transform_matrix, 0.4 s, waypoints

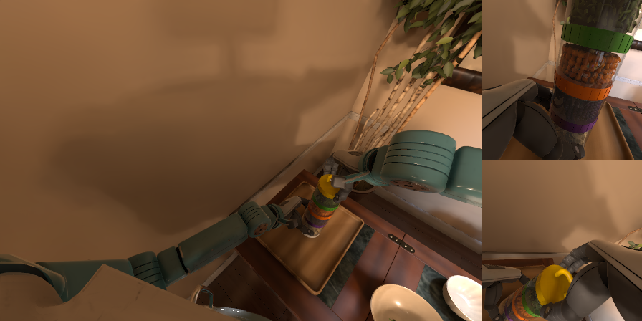R 439 -101 237, -1 0 -100, 97 24 -1, 60, tips 15 11 124, 22 86 125, 4 86 125. L 436 -95 51, 0 -79 -62, -100 0 0, 61, tips 16 -10 124, 21 -86 125, 4 -85 126. Base. Camera 100 25 622, 65 22 -72, 31 -95 0
right matrix: -0.242 0.970 -0.009 0.439 0.970 0.242 0.002 -0.101 0.004 -0.008 -1.000 0.237; gripper: 0.060; thumb: 0.015 0.011 0.124; index: 0.022 0.086 0.125; middle: 0.004 0.086 0.125
left matrix: -0.001 -1.000 -0.001 0.436 -0.618 0.001 -0.786 -0.095 0.786 0.000 -0.618 0.051; gripper: 0.061; thumb: 0.016 -0.010 0.124; index: 0.021 -0.086 0.125; middle: 0.004 -0.085 0.126
base: 0.000 0.000 0.000

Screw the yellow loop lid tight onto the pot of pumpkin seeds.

right matrix: 0.464 0.886 -0.001 0.441 0.886 -0.464 -0.003 -0.102 -0.003 0.000 -1.000 0.235; gripper: 0.045; thumb: 0.018 0.038 0.120; index: 0.021 0.068 0.124; middle: 0.004 0.078 0.124
left matrix: 0.000 -1.000 0.000 0.436 -0.617 0.000 -0.787 -0.095 0.787 0.000 -0.617 0.050; gripper: 0.046; thumb: 0.019 -0.038 0.120; index: 0.020 -0.066 0.123; middle: 0.005 -0.074 0.124
